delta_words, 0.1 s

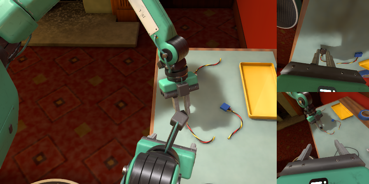R 40 581 354, 22 67 71, 95 3 -32, 80. L 94 755 576, 13 91 -39, 95 -1 31, 21. Camera 789, -5 75 66, 100 6 0

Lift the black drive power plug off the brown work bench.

R right 9 down 36 away 30 tipnear 3 ccw 9 close 6 L left 15 down 11 near 13 cw 4 tipleft 1 close 21
